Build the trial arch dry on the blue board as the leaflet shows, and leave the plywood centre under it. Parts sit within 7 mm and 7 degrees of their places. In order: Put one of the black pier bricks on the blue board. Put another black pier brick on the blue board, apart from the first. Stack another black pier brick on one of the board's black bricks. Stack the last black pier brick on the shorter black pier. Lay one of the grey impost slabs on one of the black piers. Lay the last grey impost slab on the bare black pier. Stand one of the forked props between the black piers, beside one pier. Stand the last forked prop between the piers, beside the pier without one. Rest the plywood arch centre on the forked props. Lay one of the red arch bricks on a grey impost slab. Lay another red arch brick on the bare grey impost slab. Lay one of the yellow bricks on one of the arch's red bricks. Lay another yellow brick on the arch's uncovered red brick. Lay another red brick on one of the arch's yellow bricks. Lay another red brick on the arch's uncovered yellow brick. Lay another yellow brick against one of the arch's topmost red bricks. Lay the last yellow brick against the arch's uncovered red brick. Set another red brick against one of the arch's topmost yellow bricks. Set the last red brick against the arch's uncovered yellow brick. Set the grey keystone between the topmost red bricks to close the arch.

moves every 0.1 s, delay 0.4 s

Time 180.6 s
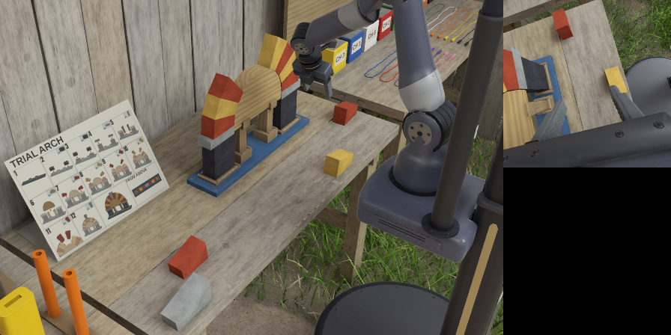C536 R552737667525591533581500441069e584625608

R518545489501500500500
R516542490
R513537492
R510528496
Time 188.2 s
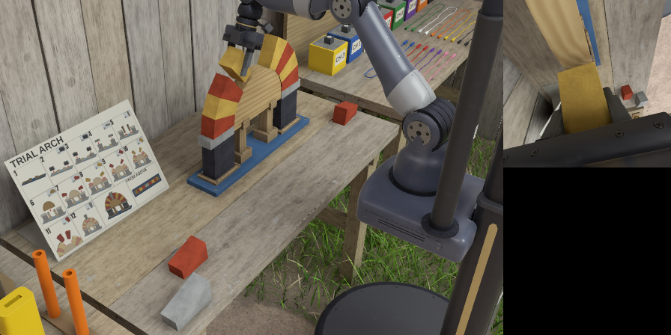C536 R486716665475591467581500441050e563646629

R499507496
R500504498500500500500
R501502499
hold
hold
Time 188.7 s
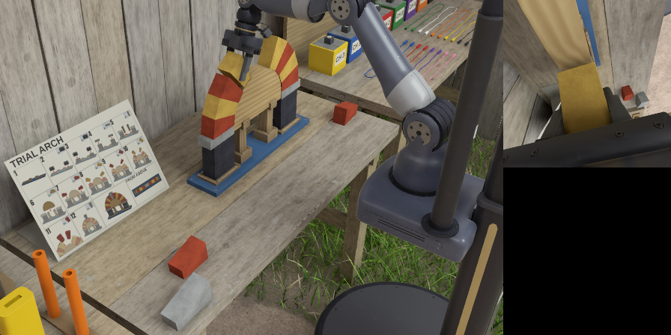C536 R485720663476591466580499441050e562647629

R501498500
hold
hold
hold
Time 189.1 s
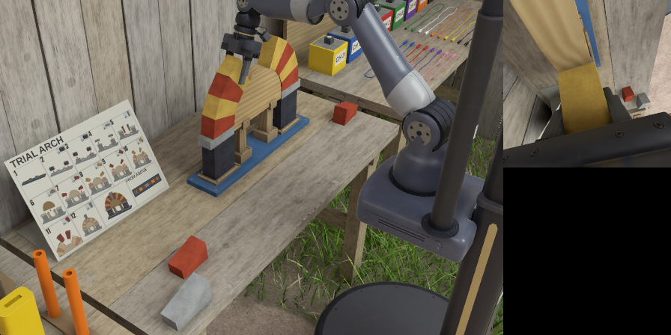C536 R485722663476591466580499441050e561648629

R501499499500500500516
hold
hold
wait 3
R503494502
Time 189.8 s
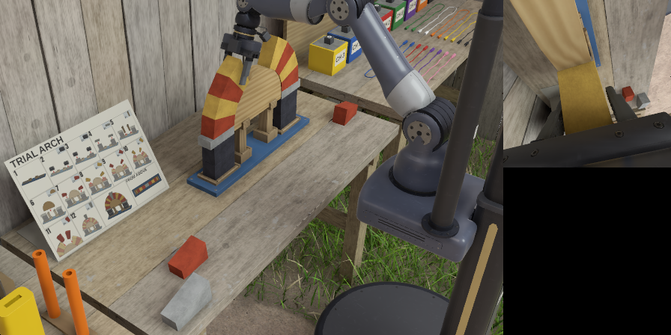C536 R485722662476591466580499441063e561648629

R504487504
R506478506
R507471507
R508463509
R509459510
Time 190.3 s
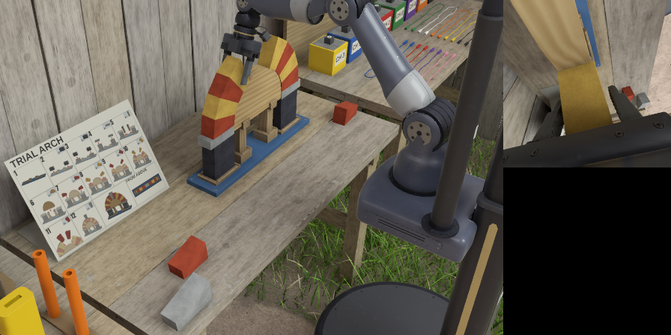C536 R485722663476591466580499441066e561648629

R508462506
R505470497
R500483482
R496494467499500501503
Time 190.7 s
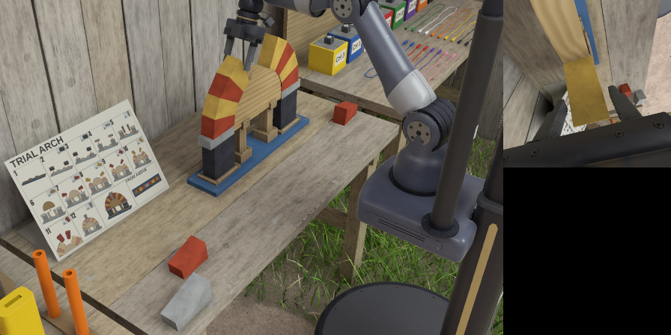C536 R487710666476591466580499441066e564646630

R493506457498500502500
R492514452497500502500
R491519450496500503500
R490522451496500503500
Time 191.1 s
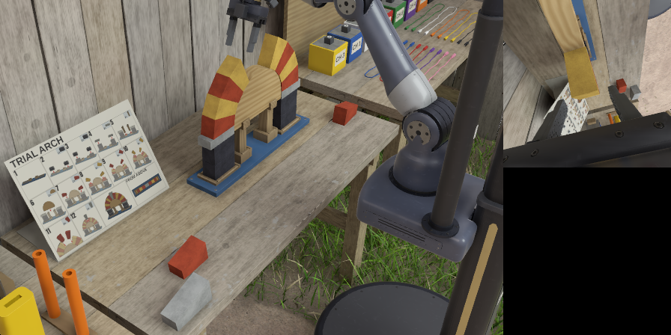C536 R489697665476591466581499441066e566643628

R490525452496500503500
R491526453497500503500
R491527455497500503500
R491529456496500503500
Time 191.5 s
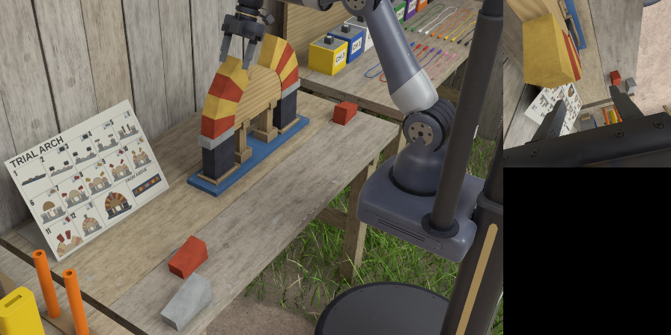C536 R485702645473589462580499441069e568636618

R491531456496500503500
R491531458496500503500
R492532458496500503500
R492534457496500503500
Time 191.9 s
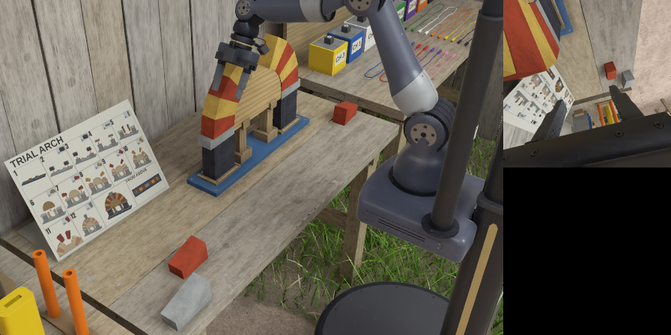C536 R480714624470586458580499440069e567634610

R491534458497500503500
R491535460497500503500
R492535461496500503500
R492536460496500503500
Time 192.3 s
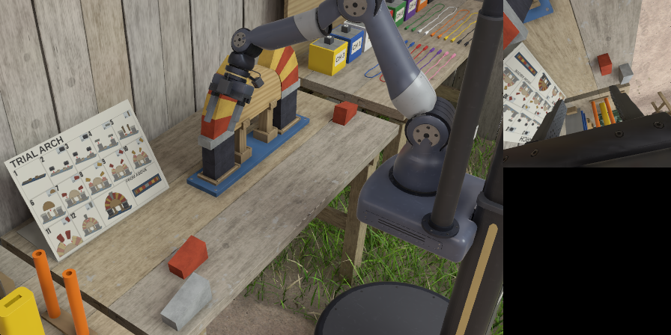C536 R476729605466582453580499440069e562635606

R491536462496500503500
R492537463496500503500
R492538463496500503500
R492537464497500503500
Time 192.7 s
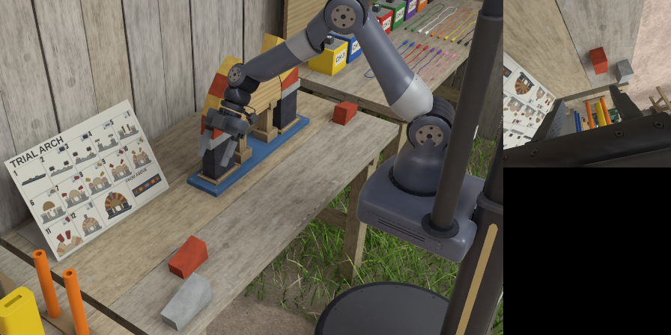C536 R472744587463578449580499440069e553641601

R493535468497500503500
R494531474
R496523482
R497515489
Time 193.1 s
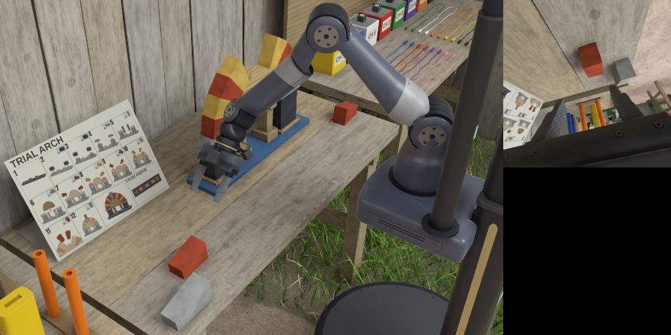C536 R468761570460573445580499440069e542651596

R499507494
R500502498
hold
hold
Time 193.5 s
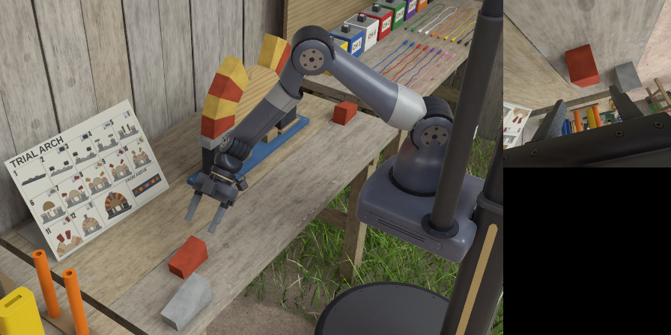C536 R465775559458571443580499440069e534662590

hold
hold
hold
R501499501
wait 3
R498506496
R495514492
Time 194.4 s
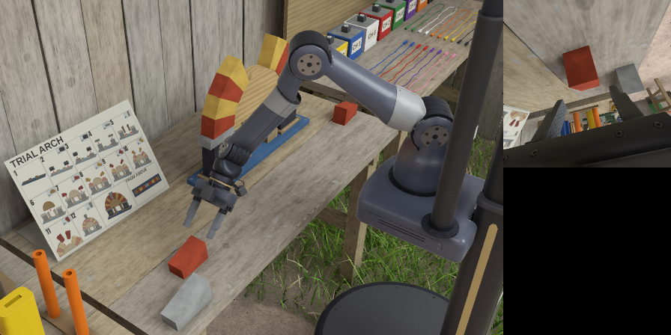C536 R464777557458571443580499440069e533664589

R493521489
R492524488
R492526487499499501500
R492525487
R493520490500500500500
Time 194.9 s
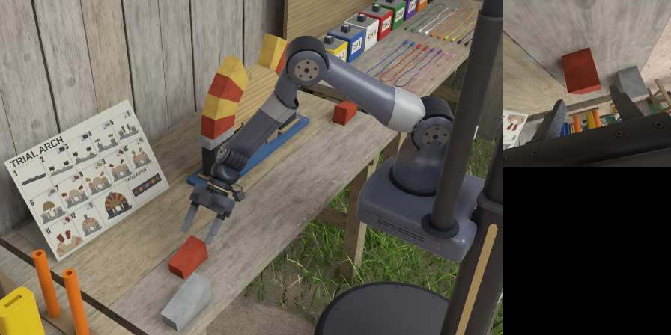C536 R462782555458571443580499440069e531667588

R495515492
R497508495
R499504498
hold
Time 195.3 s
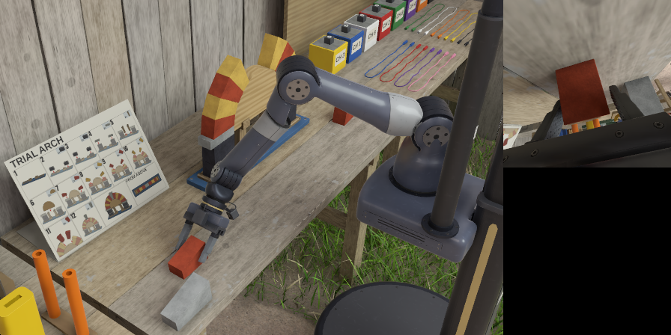C536 R458793550459571442581499441069e526678585

R501500500
R501499500500500500472
hold
hold
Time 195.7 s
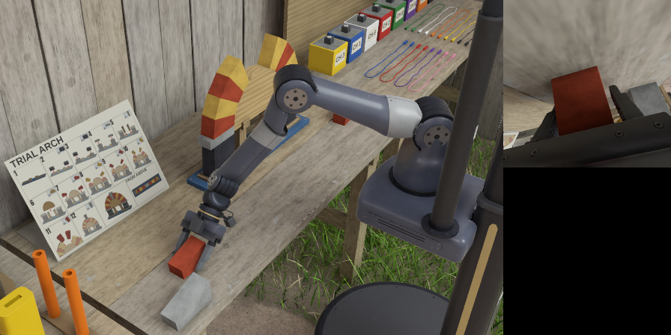C536 R457797548459571443581499441069e525683583

hold
hold
hold
hold
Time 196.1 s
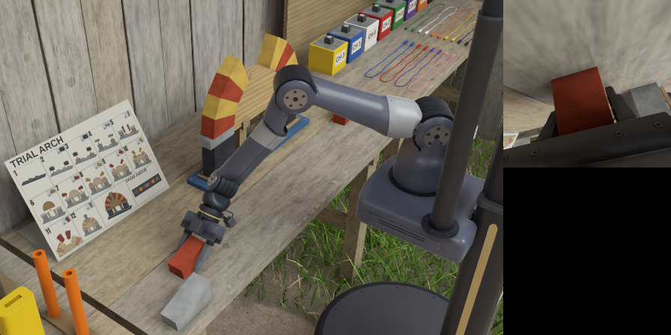C536 R457797548459571443581499441053e525683583

hold
R501494500
R502489501
R504479503
R508471507501500500500
R516465515502500499500
R523464523503500498500
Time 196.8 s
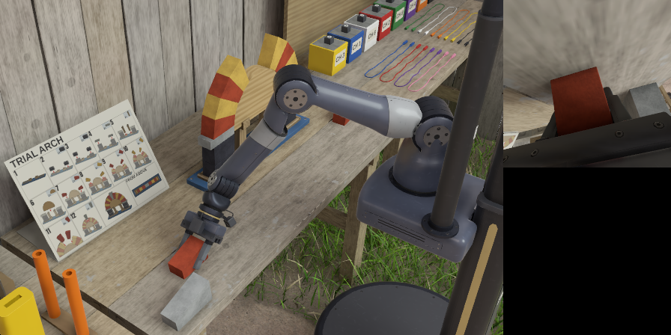C536 R457797548459571443581499441050e525683583

R526463528505500496500
R527465530507500495500
R528467533508500494500
R528467535508500494500
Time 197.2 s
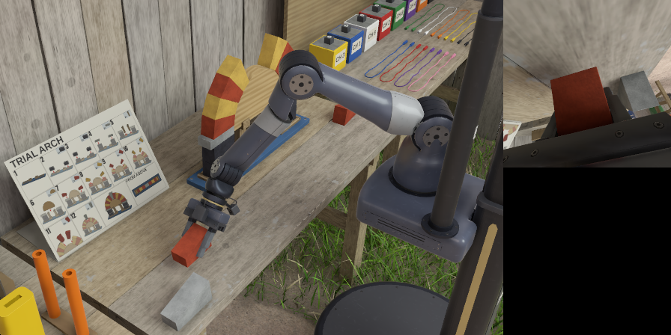C536 R460786551459572444581499441050e529672585

R527468536508500494500
R526469538509500494500
R526469540509500494500
R525470540508500494500
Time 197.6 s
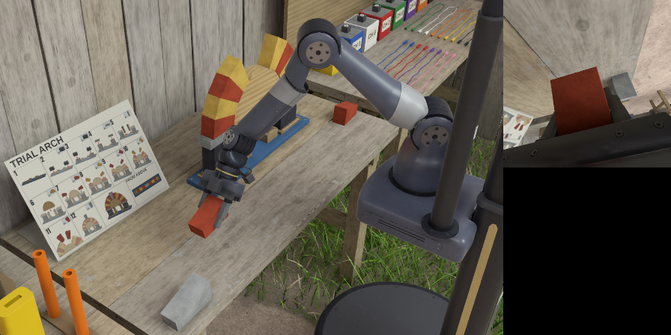C536 R472772564465580451580499441050e539654590

R525470541509500493500
R523471541509500494500
R522470543509500494500
R522471544508500494500
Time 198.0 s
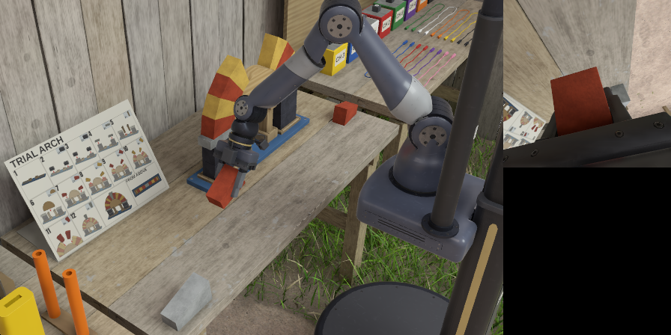C536 R483759580472588462581500441050e552641594

R521471544508500494500
R520471545509500494500
R518472545509501493500
R517472546509501493500
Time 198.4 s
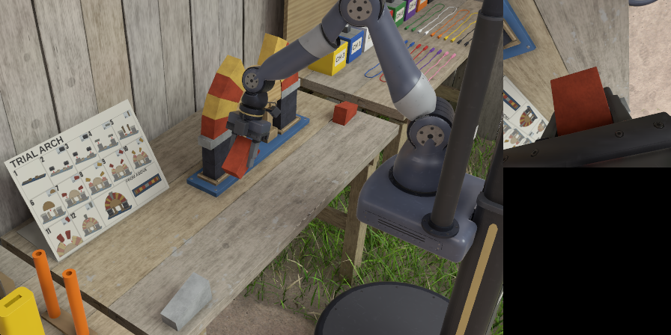C536 R493747597481594473581500441050e563633598

R516472548509500494500
R515472548509500494500
R513473549509500494500
R512474549509500494500
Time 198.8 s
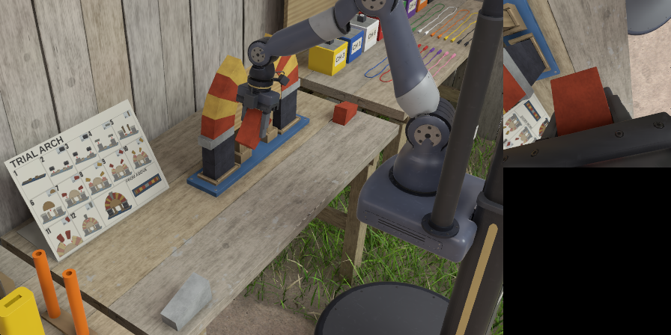C536 R501735616490598485581499441050e572629600

R511474549509500494500
R510474550509500494500
R508475550508500493500
R507476551508500493500
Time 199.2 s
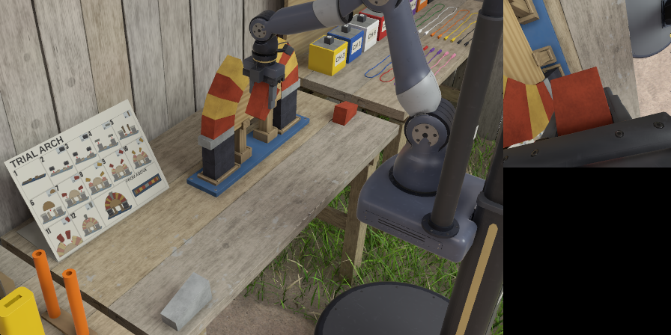C536 R507724636499600498580500441050e575627604

R505477551509500494500
R504477552509500494500
R502478551508500495500
R500481549507500496500
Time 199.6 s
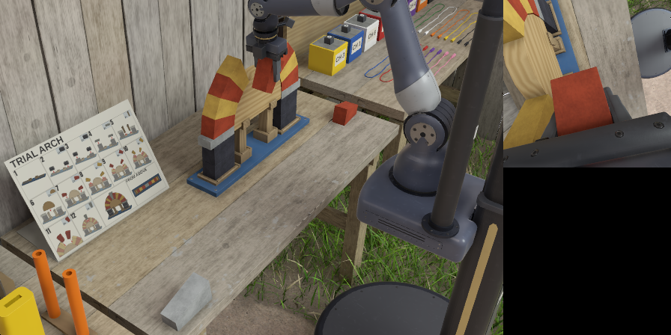C536 R511714657509599510581499441050e574629609

R498485543505500497500
R497489536503500498500
R497495527
R497499516501500500500
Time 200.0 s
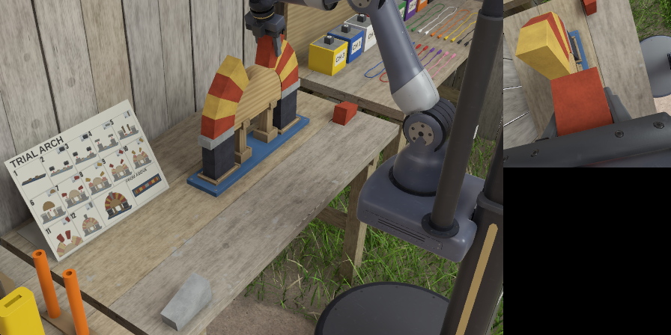C536 R513705680517596522581499441050e569635617

R498500507
R500499502
hold
hold
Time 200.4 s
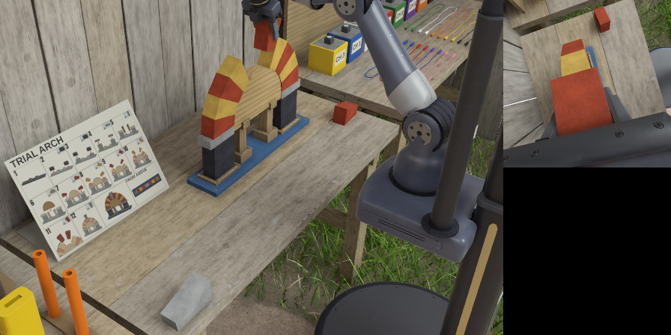C536 R511701696521594526580499441050e564643626

hold
hold
R501498498
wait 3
R501506498
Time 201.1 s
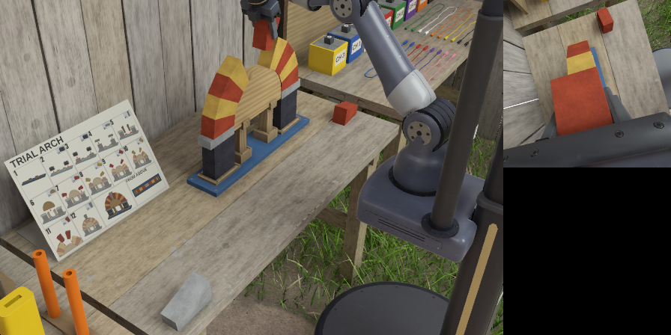C536 R510701698521594527581499441050e563645628

R500514497
R499520497501500500500
R499523497
R499520497
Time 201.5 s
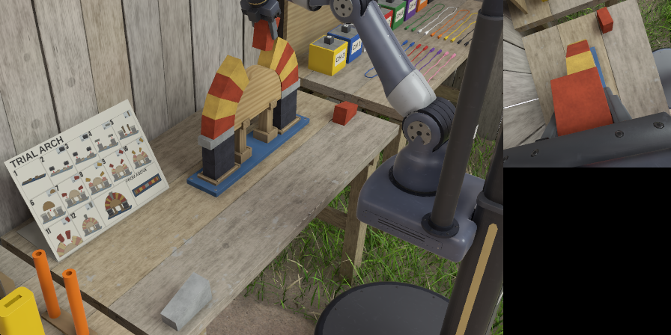C536 R510702698520594527581499441050e563645627

R500514497
R500508498
R500504499
hold
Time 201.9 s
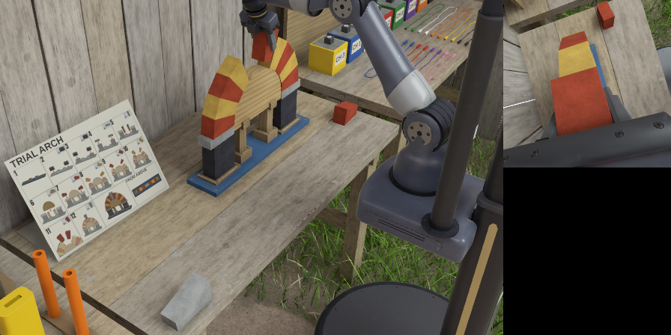C536 R510712697521594527580500440050e562645627

R501499499
hold
hold
hold
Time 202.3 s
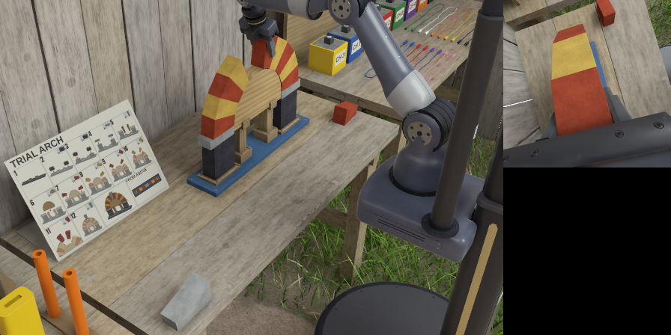C536 R509716696521594528580500440050e561646627

R501499499500500500516
hold
hold
hold
hold
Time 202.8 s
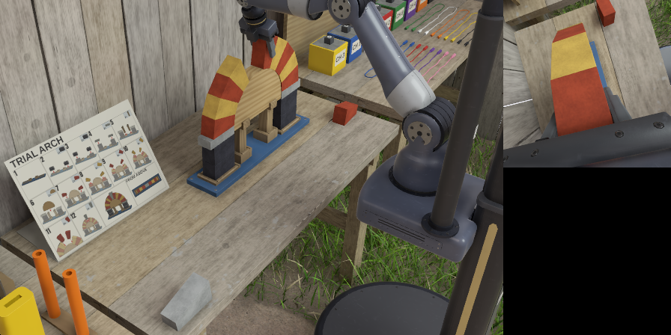C536 R509716696521594528580500440051e561646627

hold
hold
R501495499
R500489497
R498480495
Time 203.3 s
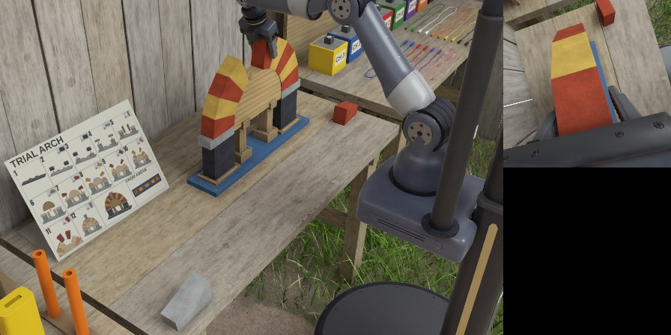C536 R509716696521594527580500440066e561646627

R497473494
R497469493
R498469495
R505470504
R514472514501500499500
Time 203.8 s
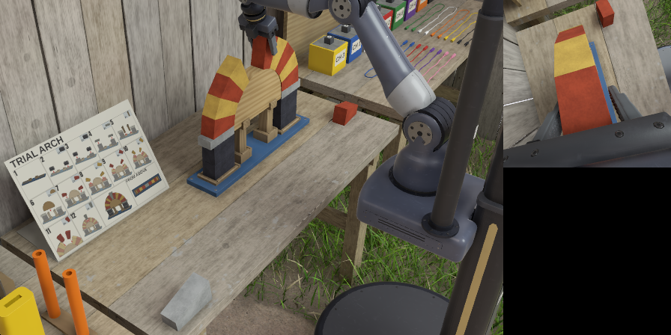C536 R509711695521594527580500441066e562645626

R526477524502500499500
R534485529502500498503
R541496530503499498500
R542508528504499498500
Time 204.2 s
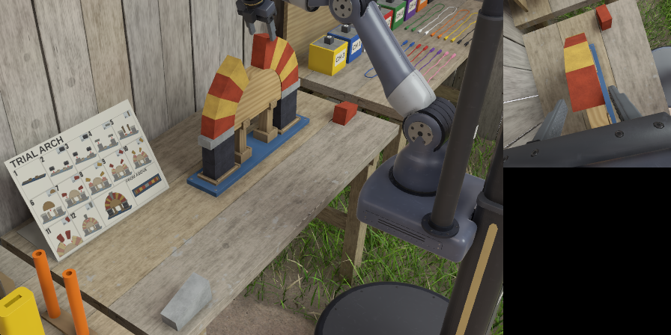C536 R508698694521594528581500441066e562644625

R541518524504499497500
R539526522504499497500
R538531519504499497500
R536534516504499498500
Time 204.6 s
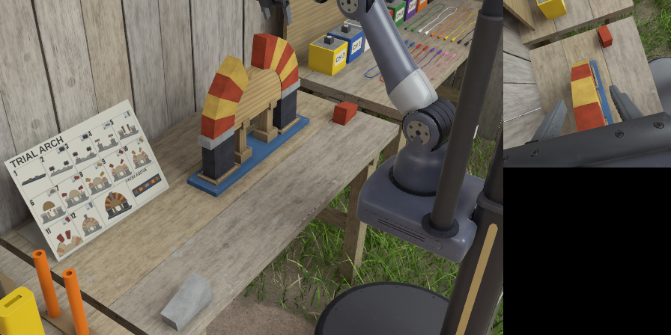C536 R521692706523592531581500441069e568642629

R534537513504499498500
R532539511504499497500
R530540510504499497500
R529542509504500498500
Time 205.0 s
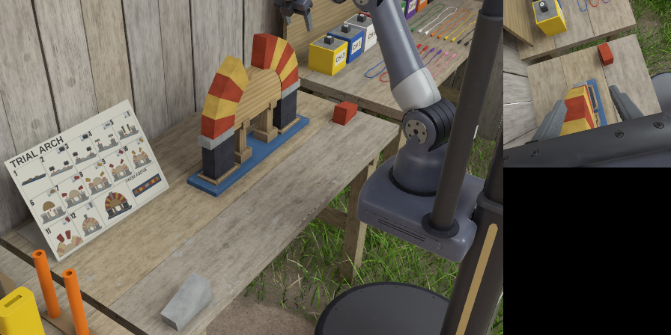C536 R539703716526589536582500442069e576638630

R528542508504500498500
R527544508504499497500
R525543507504499498500
R525544506504499498500
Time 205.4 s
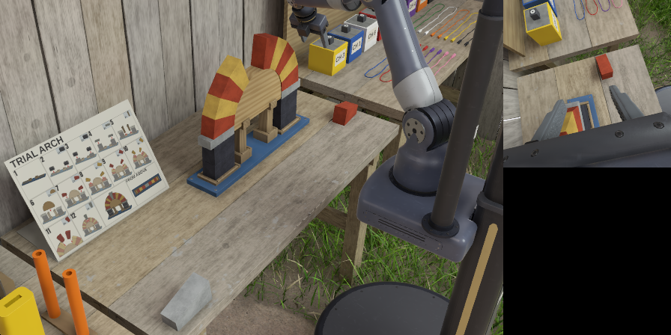C536 R551718721529587541582500443069e580638632

R524544505504499497500
R523544505503499498500
R522546506503499498500
R520545507503499498500
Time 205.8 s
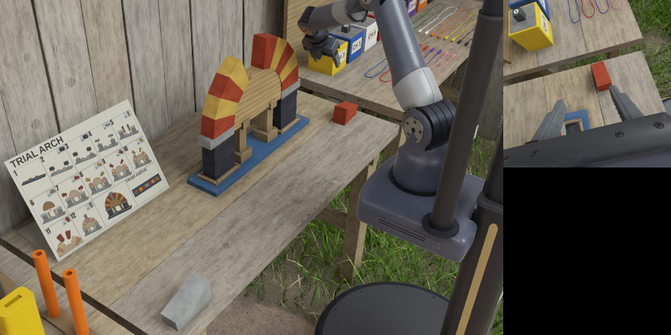C536 R564740725532583547583500444069e581642639

R516540507
R514535507502500499500
R510526507
R506517506
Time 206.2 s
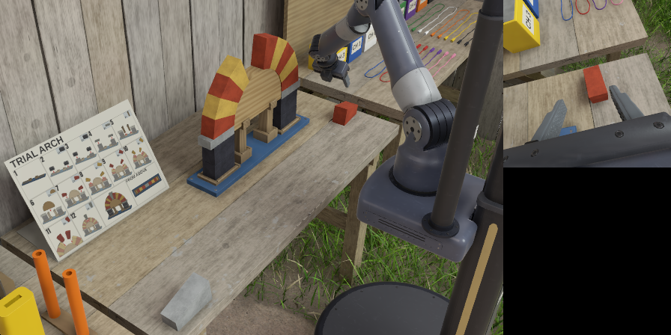C536 R575760728534579551584500445069e580651648

R503507504
hold
hold
hold
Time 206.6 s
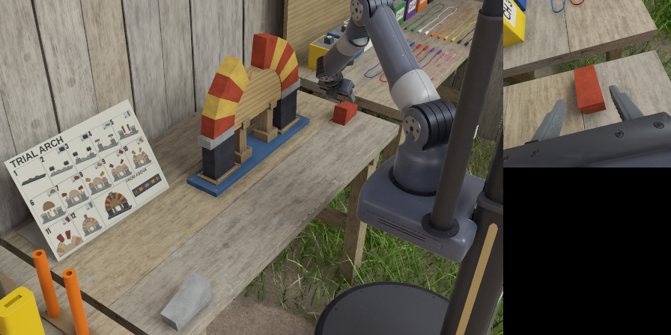C536 R580776731535577553584500445069e580661656

hold
hold
R502507503
R504515506500500501500
R507522509
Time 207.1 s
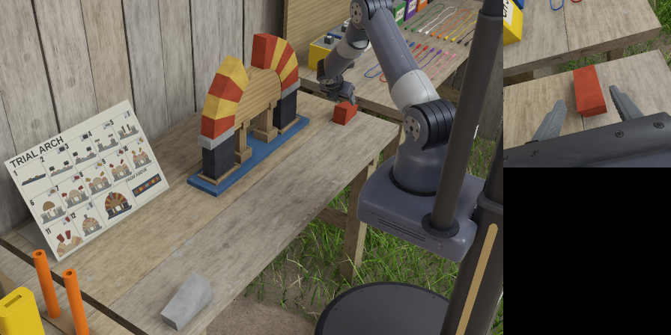C536 R581778732535577553584500445069e580663657

R508525510
R508526511
R508525511
R506521509
R504516507
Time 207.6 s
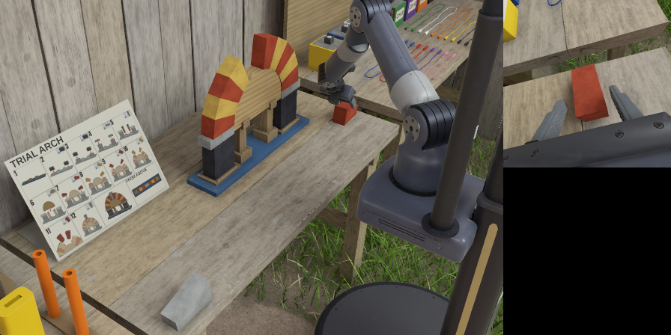C536 R582782734534577553584501445069e581668660

R503510504
R503505502
hold
hold
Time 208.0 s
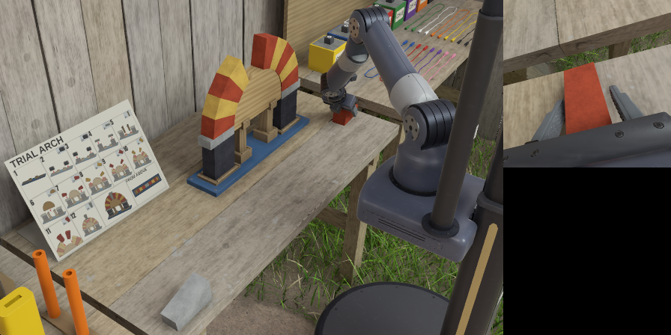C536 R586795740534577553584501445069e582678665

R500499499500500500472
hold
hold
R500499500
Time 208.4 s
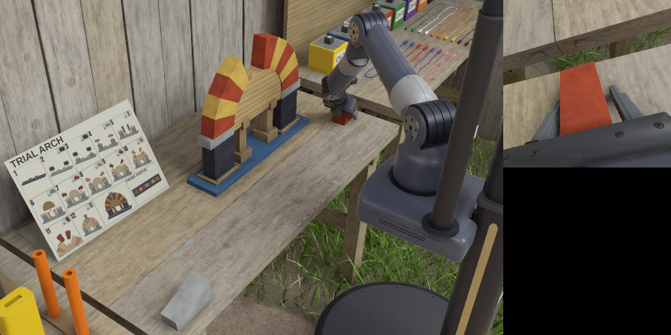C536 R587798741534577553584501445069e583682667

hold
hold
hold
hold
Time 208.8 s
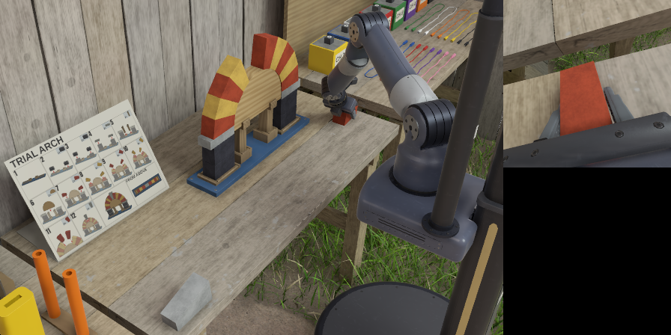C536 R586798741534577553584501445050e583682667

R500494500
R500488499
R500476498500500500500
R497466496499500501500
R493456494497500502500
R490450491495500503500
